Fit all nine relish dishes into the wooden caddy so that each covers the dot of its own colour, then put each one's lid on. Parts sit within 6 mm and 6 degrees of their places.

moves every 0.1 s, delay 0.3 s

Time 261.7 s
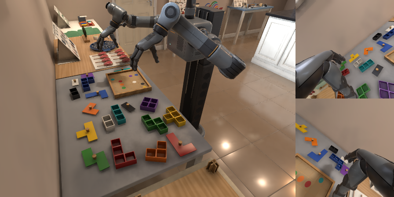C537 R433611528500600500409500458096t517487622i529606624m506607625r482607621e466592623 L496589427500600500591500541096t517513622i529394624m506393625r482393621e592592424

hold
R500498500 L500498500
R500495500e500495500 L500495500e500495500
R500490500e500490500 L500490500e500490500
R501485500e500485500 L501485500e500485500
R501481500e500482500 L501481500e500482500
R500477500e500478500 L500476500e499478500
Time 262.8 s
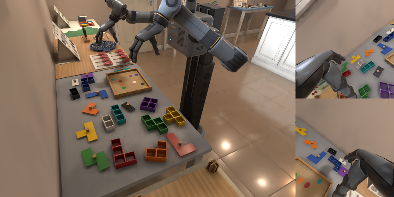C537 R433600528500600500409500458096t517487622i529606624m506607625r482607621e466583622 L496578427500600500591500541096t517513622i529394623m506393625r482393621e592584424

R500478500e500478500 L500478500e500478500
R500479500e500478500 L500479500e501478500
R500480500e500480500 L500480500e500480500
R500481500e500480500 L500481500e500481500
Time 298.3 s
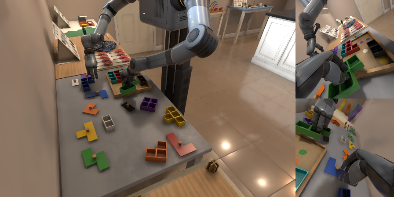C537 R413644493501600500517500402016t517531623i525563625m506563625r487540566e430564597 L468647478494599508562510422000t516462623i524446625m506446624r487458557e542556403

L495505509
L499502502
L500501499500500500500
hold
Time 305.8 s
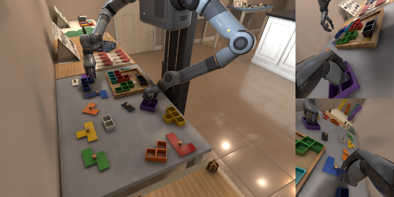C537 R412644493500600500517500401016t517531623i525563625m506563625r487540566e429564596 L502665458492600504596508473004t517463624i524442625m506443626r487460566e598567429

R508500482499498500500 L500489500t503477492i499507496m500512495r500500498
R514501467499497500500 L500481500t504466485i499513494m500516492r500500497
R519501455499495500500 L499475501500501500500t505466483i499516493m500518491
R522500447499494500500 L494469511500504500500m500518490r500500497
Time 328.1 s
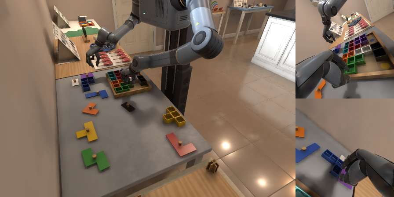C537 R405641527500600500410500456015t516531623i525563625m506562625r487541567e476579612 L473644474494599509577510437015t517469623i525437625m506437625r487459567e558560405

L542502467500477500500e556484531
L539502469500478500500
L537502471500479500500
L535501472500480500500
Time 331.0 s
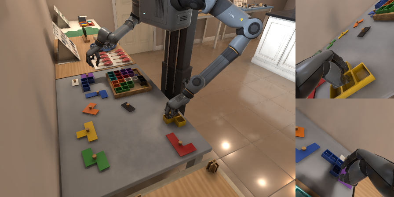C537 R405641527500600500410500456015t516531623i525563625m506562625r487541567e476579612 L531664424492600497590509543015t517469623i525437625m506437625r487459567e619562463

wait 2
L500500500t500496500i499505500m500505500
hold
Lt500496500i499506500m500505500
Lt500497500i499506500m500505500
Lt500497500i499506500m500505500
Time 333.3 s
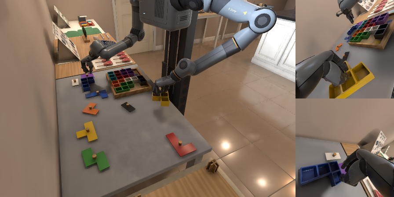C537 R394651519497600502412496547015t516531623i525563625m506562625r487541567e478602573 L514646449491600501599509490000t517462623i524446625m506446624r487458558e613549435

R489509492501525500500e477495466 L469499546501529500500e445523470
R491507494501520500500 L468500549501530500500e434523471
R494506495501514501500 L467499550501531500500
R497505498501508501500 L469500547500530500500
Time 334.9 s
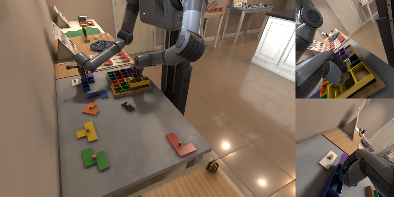C537 R386659513498600508460492591015t516531623i525563625m506562625r487541567e459599549 L482650499496599511540512409000t517462623i524446625m506446624r486458557e538564407

hold
hold
R500501500 L500500501499501499500
R501503499500500499500 L500501501498502497500
R501505498 L499502501497503496500
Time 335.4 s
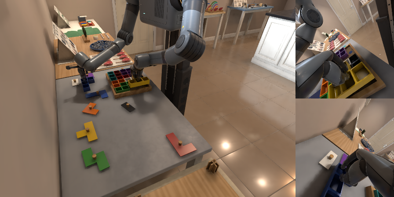C537 R386659512498600508460492591015t516531623i525563625m506562625r487541567e459599549 L482650499496599511540512409000t517462623i524446625m506446624r486458557e538564407

R500506498 L499503500498503497500
R500506499499499500500 L500504500
R501505500 L500504500
R502505500 L501504501
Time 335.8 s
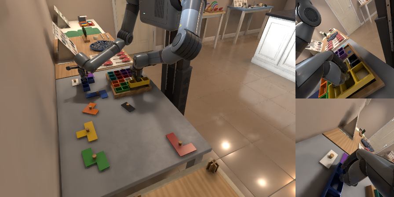C537 R386660512498600508460492591015t516531623i525563625m506562625r487541567e459599548 L482651499499600509538508408000t517462623i524446625m506446624r486458557e533562408

R501505500 L500504501
R500505500 L499504502
R500505500 L498504502500501500500t505470486i499518492m500512494
R500504500 L497504503
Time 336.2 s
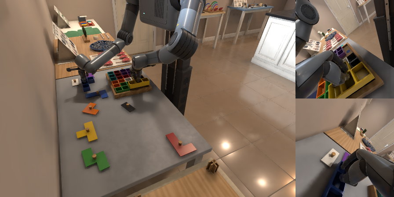C537 R386663512498600507459493591015t516531623i525563625m506562625r487541567e459599548 L482653500501600508536507407000t517462623i524446625m506446624r486458557e531563408

R500503500 L498504502500501500500
R500502500 L500504501
L500505500
R500501500 L500505500
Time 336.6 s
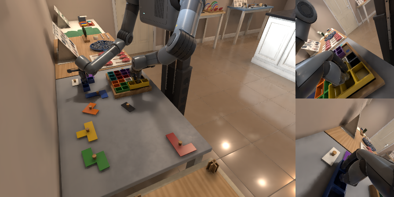C537 R386665512498600507459493591015t516531623i525563625m506562625r487541567e459599548 L481655500501600508535507407000t517462623i524446625m506446624r486458557e530563409

L501505500
L501506500
L501506500
R501500500 L501504500
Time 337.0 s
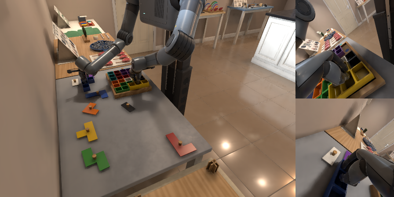C537 R386666512498600507459493591015t516531623i525563625m506562625r487541567e459599547 L481657501501600508535507407000t517462623i524446625m506446624r486458557e529564410

L501503499
L500502499
L500501500
hold
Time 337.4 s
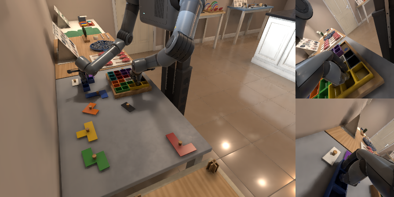C537 R386666512498600507459493591015t516531623i525563625m506562625r487541567e459599547 L481659501501600508535507407000t517462623i524446625m506446624r486458557e529566411

hold
Rt501505500i499494500m500494500 Lt502484494i499509496m500507497
Lt500499500i500501500m500501500
Rt500505500i499493499m500494499 Lt500501500i500499500m500499500
Rt500504500i499493499m500494499 Lt500501500i500498500m500498500
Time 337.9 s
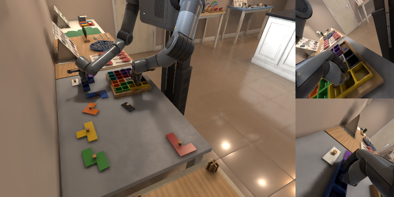C537 R386666512498600507459493591013t516532624i525562625m506561625r487541567e459599547 L481660500501600508535508407000t517462623i524446625m506446624r486458557e529566411

Rt500499500i500496500m500497500 Lt500501499m500498499
Rt501512496i500494498m500495497r500500499 Lt500502500i500498500m500497500
R500500500t503525490i499489495m500490494r500500497 Lt500506500i501493500m500494500r500501503
Rt505533484i499485493m500486492 Lr500501505
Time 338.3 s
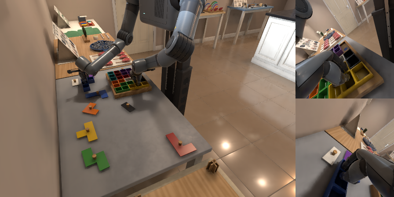C537 R386666512498600507459493591003t517536624i524555625m506555625r487541567e459599547 L481660500501600508535507407004t517465623i524444625m506444625r486458557e529566411

Rr500500497 L500500500t500502500i500496499r500501505
Rt505531485i499483492m500485492r500500497 Lr500501505
R500496500r500500497 L500498500r500501505
R500491500r500500497 L500493500
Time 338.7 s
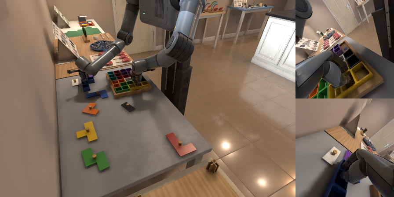C537 R386666512498600507459493591000t517538623i524555625m506555624r487541564e459599547 L481660500501600508535507407016t517470623i525437625m506438624r487459562e529566411

R500485500 L500487500
R500478500r500501497 L500482501
R505472501500496500500 L498478494499497500500
R512469503501489500500 L495473481499491499500
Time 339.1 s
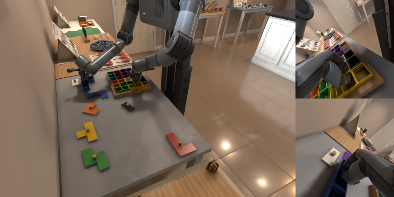C537 R386664512498600507459493591000t517538623i524554625m506554624r487541560e459599548 L481658500501600508535507407015t517469623i525437624m506438624r487460566e529565410

R520472505501482500500r500501498 L491475466499484500500
R527479506500475500500e521504544 L487484453499478500500
R532486507500471501500e522501552 L485492444500474500500
R534492508501470500500e522496553 L484497441500472500500
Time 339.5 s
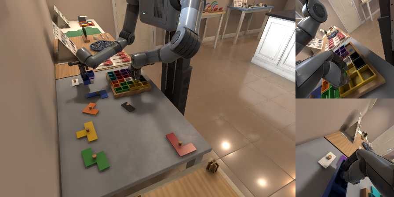C537 R389652513498600507449493586000t517538623i524554625m506554624r487542558e462601553 L479648495501600507543506410015t517469623i525437624m506438624r487460566e533560407

R533497508501470500500e520491552 L483500440499472500500
R532499508500470500500e517485553 L482501440498472500500
R532500508500470500500e513480553 L482500441498472500500
R532500508500469500500 L483500440499472500500
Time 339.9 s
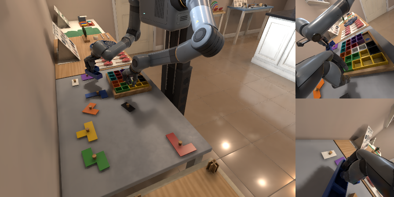C537 R403646516494600506418492557000t516538623i524554625m506554624r486543556e471601573 L473645471498600507574506433015t517469623i525437624m506438624r487460566e552557403

R532500508500470500500 L483500440499472500500
R532500508499470500500 L482500440499472500500
R532500508499470500500e496462543 L482501441499472500500
R532500509500470500500e491460539 L482501441499472500500
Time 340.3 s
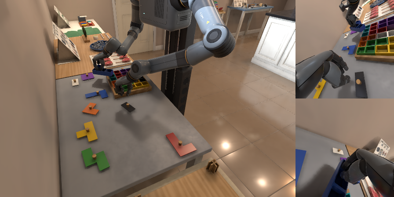C537 R416646519492600503401491514000t516538623i524554625m506554624r486543556e477593596 L465645445497600504595504469015t517469623i525437624m506438624r487460566e563558405

R531501509500470500500e489459533 L481500441499472500500
R531501508499470500500e487459528 L481499441499472500500
R531500508499470500500 L481500441499471499500
R530500509500469500500 L481501441499471499500
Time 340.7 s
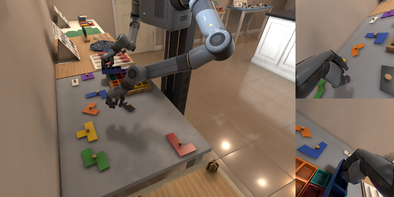C537 R432646523491600498407491465000t516538623i524554625m506554624r486543556e475573617 L456645415497600502599503515015t517469623i525437624m506438624r487460566e565564408

R530500509500469500500 L481500441499472500500e474511504
R529501508499470499500 L481499441499472500500
R529501508499470499500 L482503443499473500500
R529501509500470500500 L483511447500475500500
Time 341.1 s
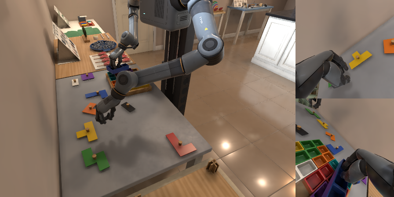C537 R445646526492600494429491431000t516538623i524554625m506554624r486543556e470560624 L450645393498600501587501550015t517469623i525437624m506438624r487460566e559568410

R529500509500470500500e488481502 L486518457500479499500
R529500508499470500500e491486501 L490522470499485499500
R529502509500470500500e494491500 L493523483499491499500
R529503509500470500500 L496520492
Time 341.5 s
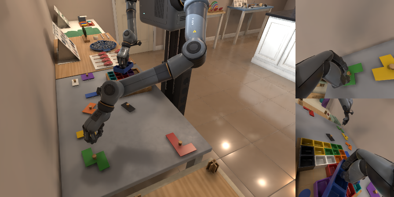C537 R458646530496600491466490406000t516538623i524554625m506554624r486543556e466549627 L443648368498600501561500579015t517469623i525437624m506438624r487460566e544572412

R527504508500471499500 L498514498499498500500
R524506507500474499500 L500508501
R517508505500480500500e491507495 L500504501500500500500
R511509503500486500500e498510497
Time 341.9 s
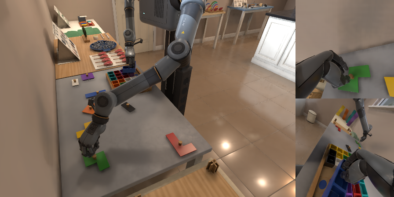C537 R474647534502599490516490402000t516538623i524554625m506554624r486543556e461544627 L441657361499600501551500586015t517469623i525437624m506438624r487460566e530575418

R506508502500492500500e498508497 L500501500
R501505501e499505498
R499502500e501503499
R499501499e499502499
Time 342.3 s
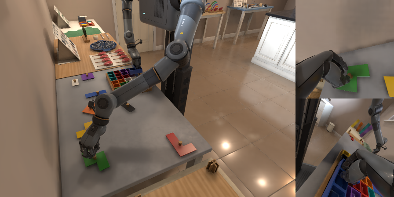C537 R480650536504599490538489408000t516538623i524554625m506554624r486543556e458547625 L441658361499600501551500586015t517469623i525437624m506438624r487460566e529576418

R499500499500500500500e498500499
R499500500e499500499
hold
R500500500
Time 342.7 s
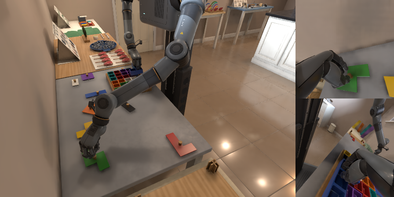C537 R480651535504599490538489408000t516538623i524554625m506554624r486543556e458547625 L441658361499600501551500586015t517469623i525437624m506438624r487460566e529576418

hold
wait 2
R500503500501499502500 L500503500t500505500i500495500m500494500
R499505501502498504500 L500507500
R498507501 L500511500
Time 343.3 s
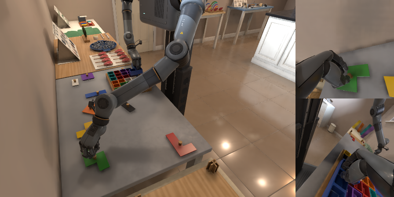C537 R480651535504599490538489408000t516538623i524554625m506554624r486543556e458547625 L441658361499600501551500586015t517469623i525437624m506438624r487460566e529576418

R498508500501499501500 L500512499
R498508498 L500511500500501501500
R497508496500501500500 L500510500
R498510497 L500507500
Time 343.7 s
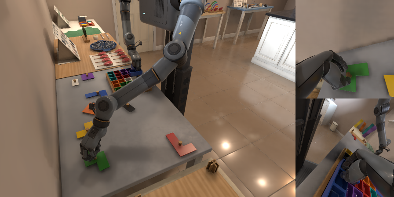C537 R480654536501600492540492409000t516538623i524554625m506554624r486543556e454548623 L441662361499600501551500586025t517474623i525433624m506432624r487460566e527576420

R499510499 L500504500
R500509501
R501508502
R501507502500500501500t506531485m500486493
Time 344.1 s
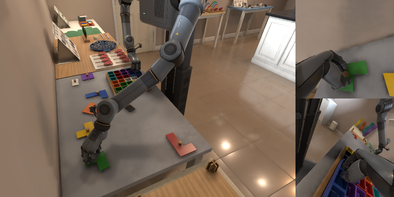C537 R479658534501600492539492408000t517538623i524554625m506554624r486543556e455553622 L440666361499600501552500585025t517474623i525432624m506432624r487460566e524577422

R500504501
hold
hold
R500501500t504524489i499487494m500489494 Lt500498500i500501500m500503500
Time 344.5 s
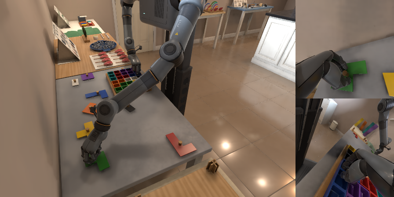C537 R479661535500600492540493408000t517538623i524554625m506554624r486543556e458555623 L441666361499600501552500585025t517474623i525432624m506432624r487460566e524578422

Rt501508497i500495498m500496498 Lt500496500i500503500m500505500
Rt500499500i500501500m500501500
Rt500499500i500501500m500501500 Lt500497500i500503500m500505500
Rt500499500i500502500m500502500 Lt500497500i500503500m500505500
Rt500498500i500502500m500502500 Li500503500m500505500
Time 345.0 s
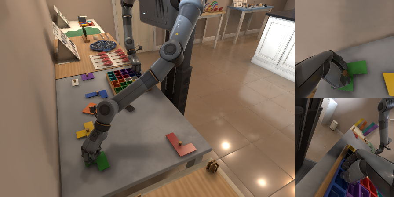C537 R479661535500600492540493409001t517537623i524555625m506555625r486543556e458555622 L441666361499600501552500585020t517471623i525434624m506435624r487460566e524577422

Rt500495500i501506500m500507500r500499502 Lt500497501i500504501m500505500
Rt500495500r500499505 Lt500502501m500500499
Rt500497500m500504500r500499505 Lt500502500i500505500m500499499
Rr500499506 L500500500i499507499
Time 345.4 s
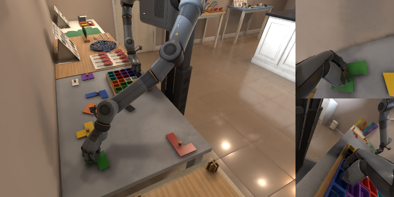C537 R479661535500600492540493408007t517534623i524558625m506557625r486542556e458556622 L441666361499600501552500585013t517469623i525438624m506440625r487460566e524578422

R500499500r500499505 L500499500t500497499i500502499
R500495500r500499504 L500495500t501491498i500502499m500502499r500500499
R500491500 L500489500t501488498i500502499m500503499r500500497
R501485500r500500501 L500481500t501491498i500504499m500503499
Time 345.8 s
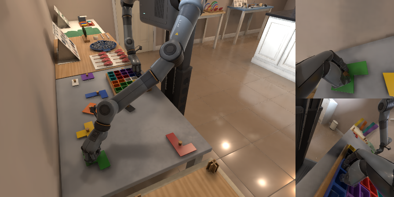C537 R479661535500600492540493408015t516531623i525562625m506562625r487540564e458556622 L440666361499600501552500585014t517471624i524443625m506440624r487460566e524577422

R500479500r500500501 L500475501t501491498i500506498m500504499r500500497e517492485
R498471499 L501471505500501500500t501490497i499507497m500505498r500500497
R493464498501502500500 L502470511500504500500t501489497i499508497m500506498r500500497
R482458495501505500500 L504471523500509500500t501487496r500500497
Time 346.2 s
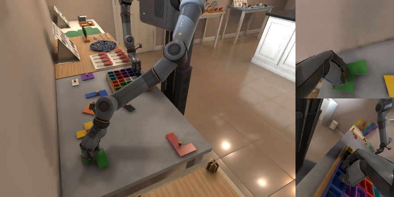C537 R479656535500600492540493408016t516531623i525562625m506562625r487540566e455552622 L440660361499600500552500585010t517467623i525441625m506440624r487460564e528577420

R470457491501508499500 L505473536500514500500t502485495i499508497m500506497r500500497
R460468488502511499500 L508482549500518500500
R452482486501513500500 L510492557501521499500m500507497r500499498e530494494
R445492485500515500500 L510498561501522499500e526495496
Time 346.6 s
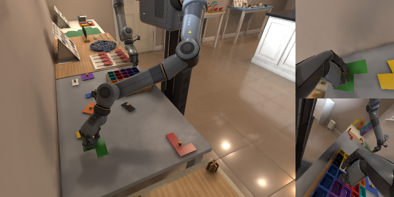C537 R471638533500600493533494406016t516531623i525562625m506562625r487540567e441532619 L442646371498600500562501578009t517467623i524442624m506441624r487460559e543573412

R443498485501515500500 L509500562500523500500e522496498
R441500485501515500500 L509502562500523500500r500499499e518497499
R440499484501516500500 L508502561501523500500
R443500485501516500500 L509502561501523500500
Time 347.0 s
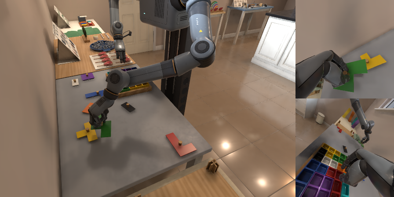C537 R452633528500600495515495401016t516531623i525562625m506562625r487540567e439527617 L446643393498600500581501559009t517467623i524442624m506441624r487459558e552571411

R442499485501515501500 L509501562501523500500
R443499485501515500500e484505487 L510501561501523500500
R444498486501515500500e487507488 L510501561501523500500
R449498487501514500500 L510501561500523500500
